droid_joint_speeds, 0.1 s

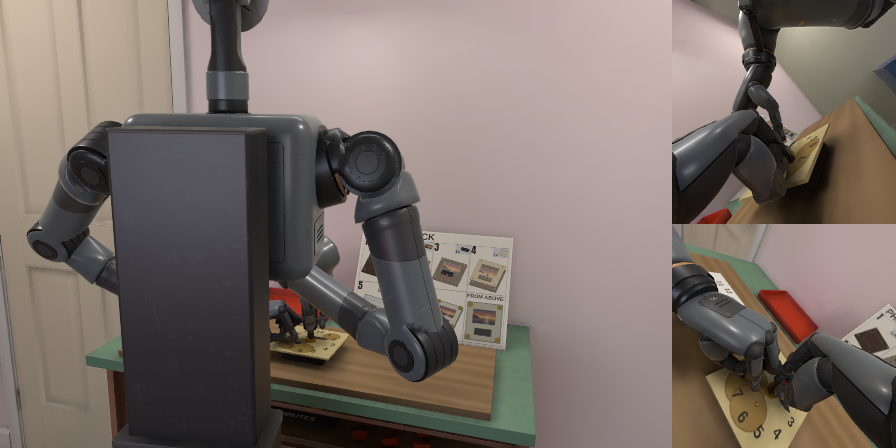R joints -13 22 -46 126 -16 -72 37, 390 -68 911, 0 0 -100, 98 20 0, 1, tips 16 38 123, 24 54 125, 6 58 125, -13 49 121. L joints 31 51 -88 102 30 25 6, 382 -36 879, 14 -68 -72, -14 70 -70, 0, tips 23 -44 81, 23 -47 124, 6 -44 75, -13 -40 67. Torso joints 774. Base. Camera -789 -277 1406, 97 12 -21, 13 -99 1

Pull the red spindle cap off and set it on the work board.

[0.01, -0.01, 0.00, 0.03, 0.01, -0.04, -0.01, 1.00, 0.000, 0.000, 0.000, 0.000, 0.000, 0.000, 0.000, -0.009, -0.011, 0.000, 0.000, 0.000, 0.01, -0.01, 0.00, -0.01, 0.00, 0.00, 0.01, 1.00, 0.000, 0.000, 0.000, -0.001, 0.002, -0.014, 0.000, 0.000, 0.000, 0.000, 0.000, 0.000, 0.000, 0.000, 0.000, 0.00]
